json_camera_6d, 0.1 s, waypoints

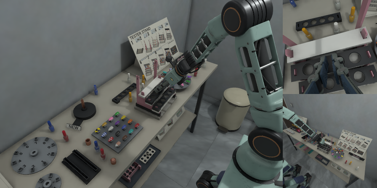R 92 -29 1082, -48 42 77, 55 -54 64, 12. Base. Camera 796, 0 -76 -65
{"arm": {"position": [0.092, -0.029, 1.082], "rotation": [-0.686, -0.727, -0.027, 0.548, -0.541, 0.639], "gripper": 0.012}, "base": [0.000, 0.000, 0.000]}

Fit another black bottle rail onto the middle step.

{"arm": {"position": [0.093, -0.029, 1.082], "rotation": [-0.687, -0.726, -0.025, 0.548, -0.540, 0.639], "gripper": 0.024}, "base": [0.000, 0.000, 0.000]}
